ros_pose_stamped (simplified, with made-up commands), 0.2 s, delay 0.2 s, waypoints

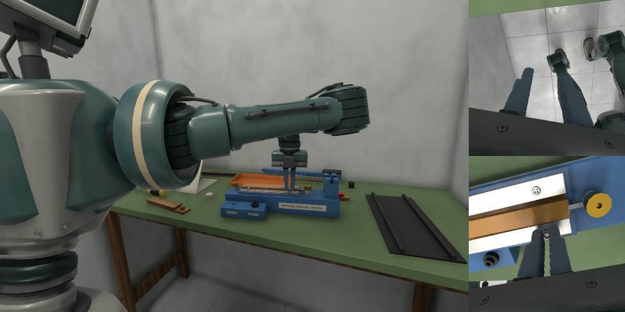R 454 -422 98, 0 0 -100, -8 -100 0, 8. L 347 130 185, 0 0 -100, -56 -83 0, 33. Base. Camera -320 -404 391, 95 20 -23, 19 -98 -6
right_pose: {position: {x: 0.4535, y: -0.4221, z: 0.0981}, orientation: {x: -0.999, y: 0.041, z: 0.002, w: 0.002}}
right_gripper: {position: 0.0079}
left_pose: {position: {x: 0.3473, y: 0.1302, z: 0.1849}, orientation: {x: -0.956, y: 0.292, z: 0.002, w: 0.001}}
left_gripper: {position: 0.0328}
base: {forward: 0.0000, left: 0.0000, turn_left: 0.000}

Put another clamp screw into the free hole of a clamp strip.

right_pose: {position: {x: 0.4515, y: -0.4227, z: 0.0964}, orientation: {x: -0.999, y: 0.035, z: 0.000, w: -0.002}}
right_gripper: {position: 0.0000}
left_pose: {position: {x: 0.3473, y: 0.1302, z: 0.1848}, orientation: {x: -0.956, y: 0.292, z: 0.002, w: 0.002}}
base: {forward: 0.0006, left: -0.0004, turn_left: 0.000}
